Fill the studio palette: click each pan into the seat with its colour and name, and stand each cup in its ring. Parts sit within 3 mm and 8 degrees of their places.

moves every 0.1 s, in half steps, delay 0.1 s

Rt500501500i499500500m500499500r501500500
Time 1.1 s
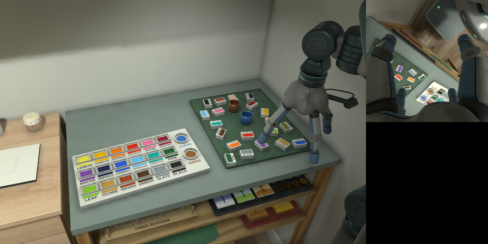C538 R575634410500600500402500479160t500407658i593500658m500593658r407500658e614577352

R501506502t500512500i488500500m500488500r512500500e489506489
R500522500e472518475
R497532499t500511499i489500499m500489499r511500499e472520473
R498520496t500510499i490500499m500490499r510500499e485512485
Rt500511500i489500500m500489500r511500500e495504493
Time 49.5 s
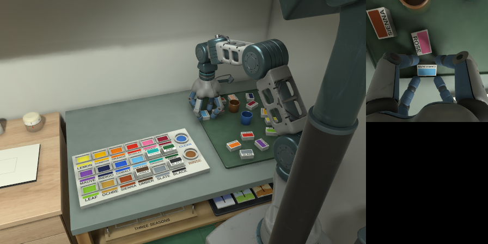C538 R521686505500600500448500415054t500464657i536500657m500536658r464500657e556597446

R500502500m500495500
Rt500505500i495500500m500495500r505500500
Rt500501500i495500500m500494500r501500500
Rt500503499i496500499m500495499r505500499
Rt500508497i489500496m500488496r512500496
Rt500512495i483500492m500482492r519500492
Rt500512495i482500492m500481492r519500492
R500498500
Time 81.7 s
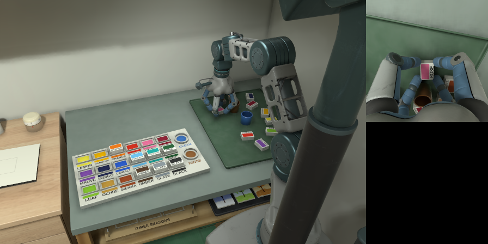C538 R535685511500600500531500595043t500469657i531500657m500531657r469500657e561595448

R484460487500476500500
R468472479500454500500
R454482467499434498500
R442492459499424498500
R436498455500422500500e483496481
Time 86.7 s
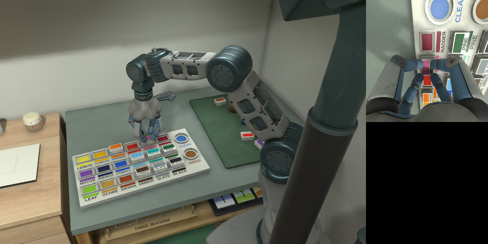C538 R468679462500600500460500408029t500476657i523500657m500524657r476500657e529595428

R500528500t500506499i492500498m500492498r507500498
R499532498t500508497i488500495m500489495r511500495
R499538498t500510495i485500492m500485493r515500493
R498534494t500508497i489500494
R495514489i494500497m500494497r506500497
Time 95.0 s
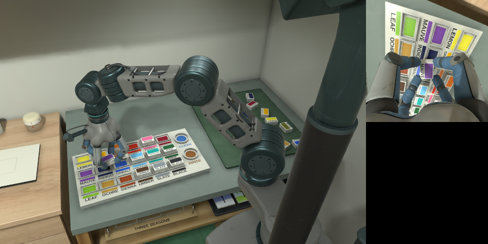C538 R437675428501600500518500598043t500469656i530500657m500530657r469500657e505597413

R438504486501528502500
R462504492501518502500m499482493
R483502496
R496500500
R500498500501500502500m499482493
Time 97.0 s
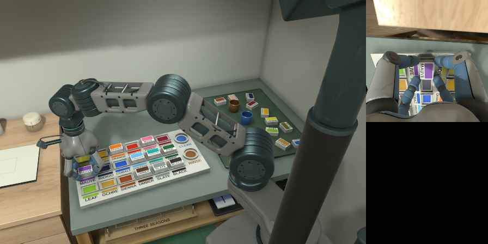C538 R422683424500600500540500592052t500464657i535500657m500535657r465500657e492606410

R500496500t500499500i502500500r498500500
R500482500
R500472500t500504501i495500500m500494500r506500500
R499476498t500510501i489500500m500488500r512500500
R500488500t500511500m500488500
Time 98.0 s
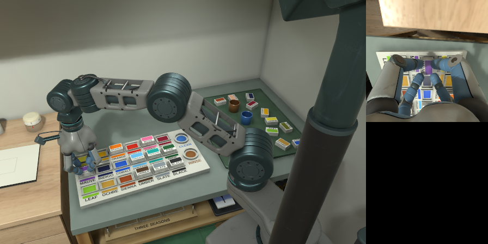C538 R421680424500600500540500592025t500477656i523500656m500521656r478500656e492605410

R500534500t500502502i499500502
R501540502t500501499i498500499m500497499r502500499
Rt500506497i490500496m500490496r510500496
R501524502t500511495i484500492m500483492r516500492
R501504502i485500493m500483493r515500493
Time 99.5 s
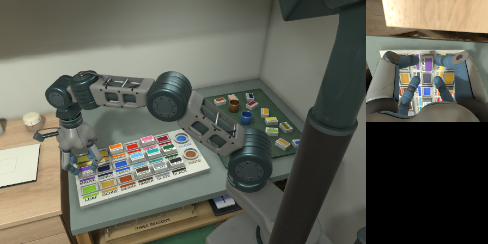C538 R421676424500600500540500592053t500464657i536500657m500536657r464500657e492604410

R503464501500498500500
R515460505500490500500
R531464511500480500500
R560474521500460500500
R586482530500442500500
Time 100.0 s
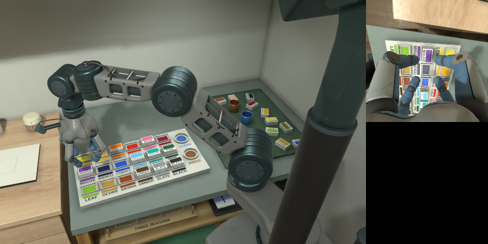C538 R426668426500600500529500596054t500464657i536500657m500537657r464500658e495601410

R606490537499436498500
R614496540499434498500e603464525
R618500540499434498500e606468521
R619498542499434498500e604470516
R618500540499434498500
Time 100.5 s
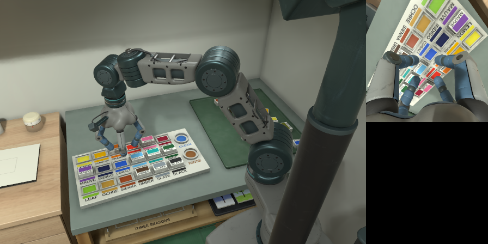C538 R455666436500600501470499595054t500464657i536500657m500537657r464500658e521590415

R615500539499434498500
R618498540499434498500
R616498541499434498500
R616500541499434498500
R618504540499434498500
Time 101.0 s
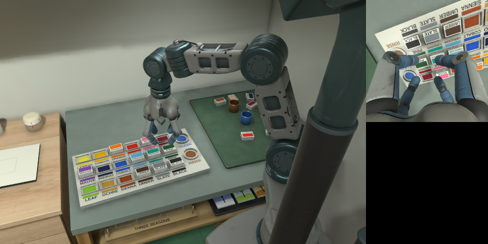C538 R486666447499600501421499561054t500464657i536500657m500537657r464500658e547583417

R618506540499434498500
R616510541499434498500
R616514541499434498500
R616516541499434498500
R618516540501434497500
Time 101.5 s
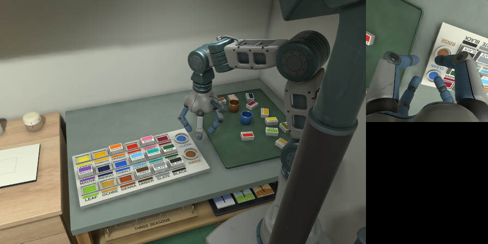C538 R517668458500600500400500504054t500464657i536500657m500537657r464500658e568580415

R616518541502432499500
R617520538500432500500
R614522540500434500500
R601522534501434497500
R583518529501436497500
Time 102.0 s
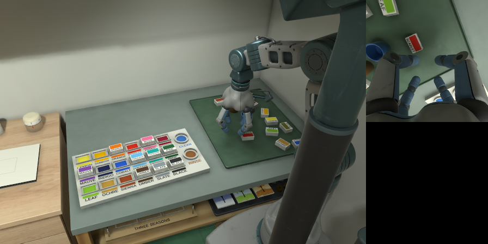C538 R548674469499600500416499446054t500464657i536500657m500537657r464500658e582579413

R558514520502450499500
R536510513502468499500
R515506505
R503502501
R500500500500500500500
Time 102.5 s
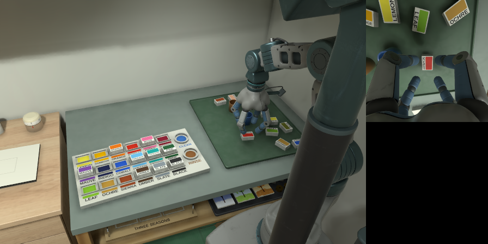C538 R560677473500600500438500422054t500464657i536500657m500537657r464500658e587580414

hold
hold
R499518498
R499534498
R500538500e498512516
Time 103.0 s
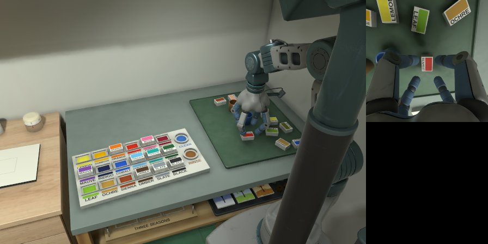C538 R560679473500600500438500422054t500464657i536500657m500537657r464500658e587580414

R500532500
R502524499
R498516501
R500510500
Rt500505500i495500500m500496500r505500500
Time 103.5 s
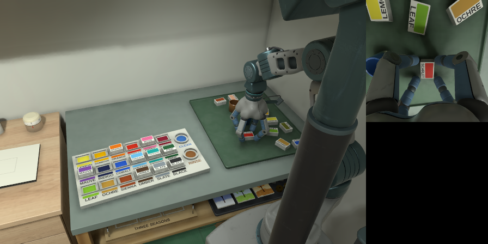C538 R559686473500600500438500422054t500464657i536500657m500537657r464500658e586582418

hold
Rt500505500m500496500r506500500
Rt500501500i499500500m500496500r506500500
Rt500503499i495500498m500496499r505500498
Rt500508497i488500495m500489496r511500495
Rt500512495i481500492m500482493r518500492
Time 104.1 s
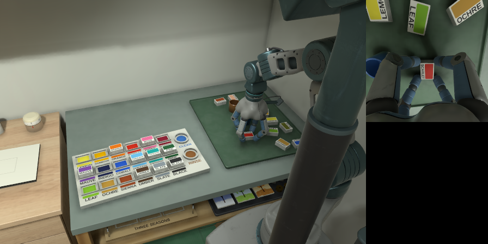C538 R560686473500600500438500422047t500468658i533500658m500533658r468500658e586582418

Rt500512495
R497496499i482500493m500483493
R499478498
R497460499
R488456498500510500500
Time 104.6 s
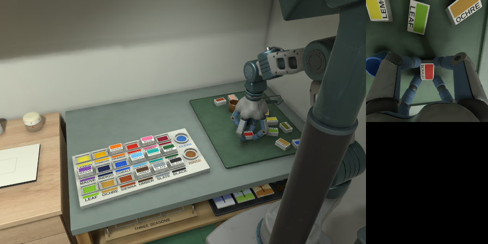C538 R559685473500600500438500422043t500470657i531500657m500532657r470500657e586582417

R471460497500526500500
R444472495500550500500
R420482490500568500500
R403492486498578501500
R394498483498580501500
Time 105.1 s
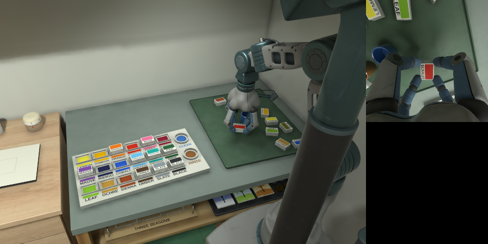C538 R549676471500600501415501447043t500470657i531500657m500532657r470500657e582580415

R390500485500580500500
R390502485500580500500
R392500484500580500500
R392500484501580502500
R392500484501580502500e437518519
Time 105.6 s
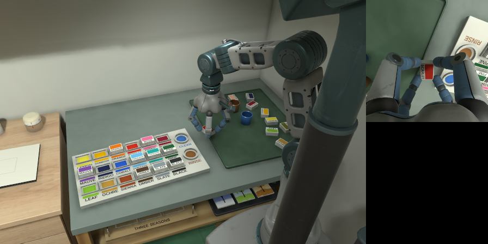C538 R520675467501600500402501517043t500470657i531500657m500532657r470500657e566581420

R391500482501580502500
R394500483501580502500
R390500485501580502500
R390500485498580501500
R392500484501580502500
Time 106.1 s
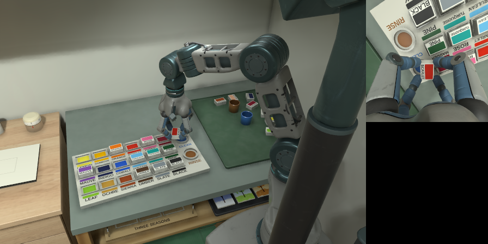C538 R490675462501600500439500579043t500470657i531500657m500532657r470500657e547586424

R392502484501580502500t500510496m501483493
R394500483501580502500
R408502486500580500500
R424504488501576502500m501483493
R447504492503558501500m501483493
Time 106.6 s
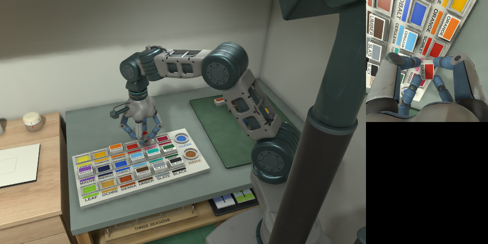C538 R463676457501600499508501600043t500470656i531500657m500532657r470500657e524592425

R468504496501538502500m501483493
R484502498501518502500m501483493
Rm502483493
Rm502483493
R503500501500500500500m502483493
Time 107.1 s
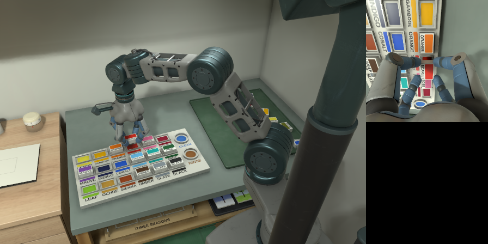C538 R454677456500600500539500592043t500470656i531500657m500532657r470500657e517595425

R503502501m502483493
R503514501m502483493
R502524499500502500500m502483493
R502526499m502483493
R502522499m502483493
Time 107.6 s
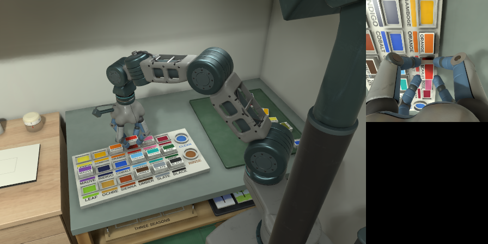C538 R454679456500600500539500592043t500470656i531500657m500532657r470500657e517595425

R500516500m502483493
R500512500t500508497i487500495m501487495r513500495
Rt500503500i495500499m501496499r504500499
Rt500499500i501500500m500501500r499500500
Rt500497500i503500500m500503500r496500500
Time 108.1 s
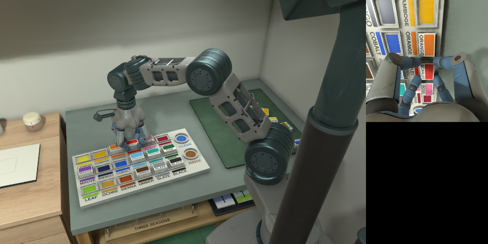C538 R455683456500600500540500592044t500469657i532500657m500532657r470500657e516596426

Rt500496499i503500499m500503499r495500500
Rm500503500
Ri502500500r498500500
Rt500499500r498500500
R500496500t500498501i502500501
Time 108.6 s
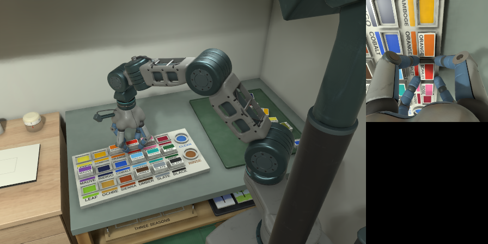C538 R455683456500600500540500592052t500465656i535500657m500536657r465500657e516596426

R500484500r498500500
R500472500t500503501i496500501m500495501r505500501
R500476500t500511500i489500500m500489500r511500500
R501486502500498500500t500511500i488500500m500489500r511500500
Rt500512500i488500500m500488500r512500500
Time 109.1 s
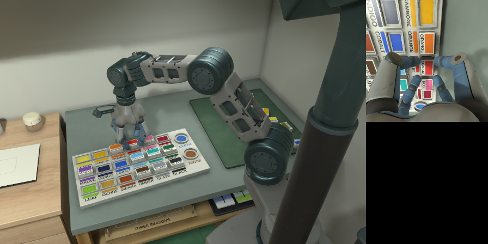C538 R455679456500600500540500592041t500470657i530500658m500530657r470500657e517595425

R502500499t500501500i497500499m500497499r503500499
R502510499t500505498i491500497m500491497r509500497
R500518500t500501499i498500499m500498499r502500499
R500528500t500506498i492500497m500492497r508500497e496514506
R500534500t500509497i488500495m500488495r512500495e497518508
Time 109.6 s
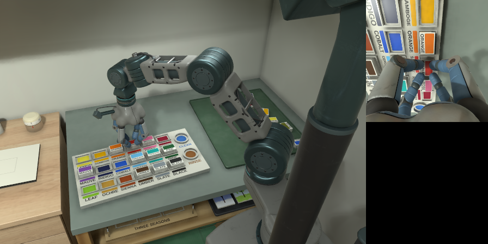C538 R455680456500600500539500592023t500478656i520500656m500520656r480500656e517595425

R501538502t500511496i485500493m500485493r515500493e494514507
Rm500489495
R505516513i494500497m500494497r505500497
R507496512t500502500
R506484508t500502500r505500498
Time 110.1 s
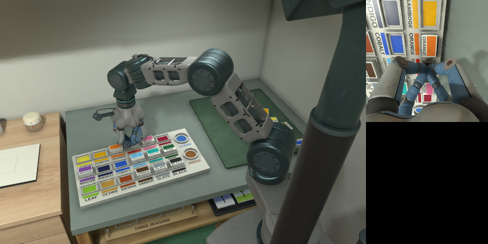C538 R454681456499600499538501592006t500487652i510500652m500511652r490500651e517596426

R501474502
R498474496t500496501i502500500m500501500r498500500
R497482499t500485504i516500504m500515504r484500504
Rt500478504i525500505m500524505r475500505
Ri523500505m500522505r477500505
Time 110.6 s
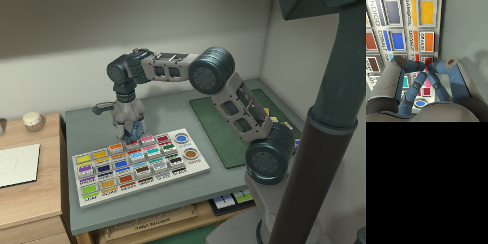C538 R455676456500600500539500592021t500478655i518500654m500518654r482500654e518595425

hold
Rt500496501m500506501
R502496499
R502480499
R503464501500502500500
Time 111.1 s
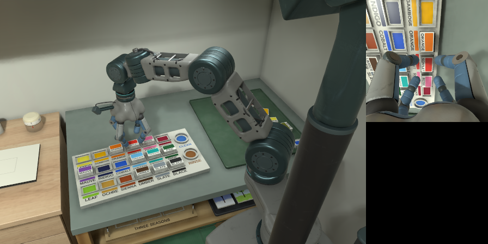C538 R455675456500600500539500592054t500463658i536500658m500536658r464500657e518595425

R512460504500508500500
R530464505500518500500
R563474511500532500500
R590484515500544500500
R609492518499552498500
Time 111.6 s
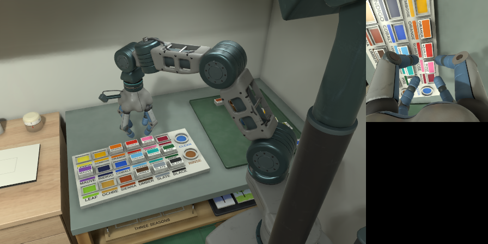C538 R464667458500600500554500584054t500463658i536500658m500536658r464500658e525590424

R616496519499552498500
R619498521500552500500
R620498520500552500500
R620498520499552498500e586484489
R619500521499552498500
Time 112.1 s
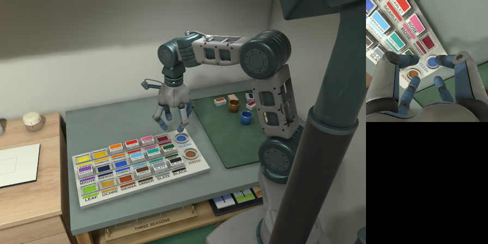C538 R495666463500600501588500548054t500463658i536500658m500536658r464500658e548582421

R620500520500552500500
R620500520500550500500
R620502520499550498500
R620504520497552499500
R619508521499552498500
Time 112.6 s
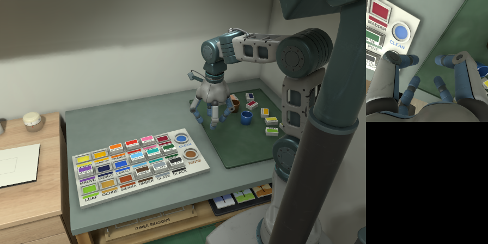C538 R528666469500600500600500502054t500463658i536500658m500536658r464500658e569578416

R619512522500552500500
R619516522500552500500
R620520520499552498500
R620522520501550497500
R616524519502550499500e540504503
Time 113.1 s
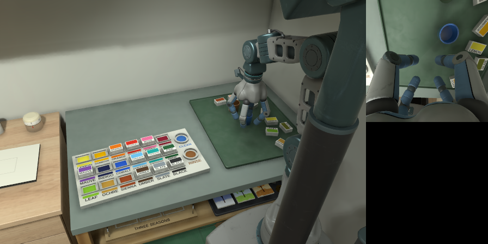C538 R560670475500600500589500455054t500463658i536500658m500536658r464500658e581578412

R604524516500552500500
R588522514500550500500
R558518511501538497500
R535514507501524497500
R516508502
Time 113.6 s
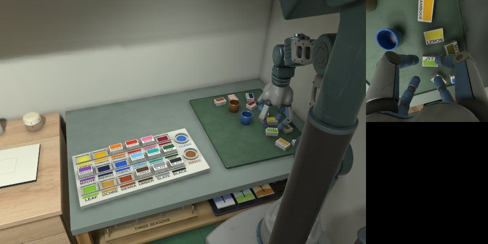C538 R582676479500600500564500423054t500463658i536500658m500536658r464500658e589579414

R504502500500504500500
hold
hold
R499518503500498500500
R499536503500496500500
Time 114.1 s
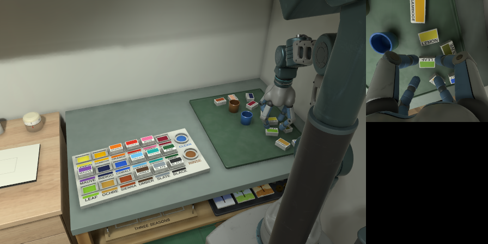C538 R584677479500600500561500421054t500463658i536500658m500536658r464500658e589579415

R501540502
R500532500
R499522498
R500516500
R500508500
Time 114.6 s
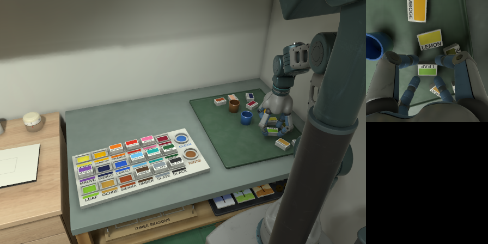C538 R584685479500600500562500422054t500463658i536500658m500536658r464500658e589580420

R500504500t500506500i495500500m500494500r505500500
hold
Rt500506500i494500500r505500500
Rt500501500i499500500m500499500r502500500
Rt500505498i493500497m500492497r507500497
Rt500510496i486500494m500485494r514500494
R500496500t500513495i480500492m500480492r519500492
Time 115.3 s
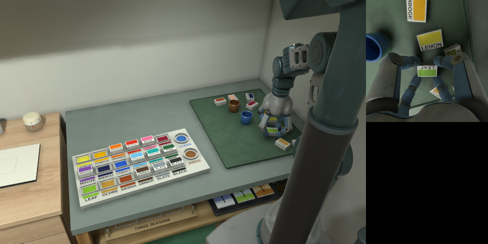C538 R584686480500600500562500422045t500468658i532500657m500532658r468500657e589580420

R500478500t500512495i482500493m500481492
R497460499500498500500
R486456493500488500500
R471462486500476500500
R439472473500454500500
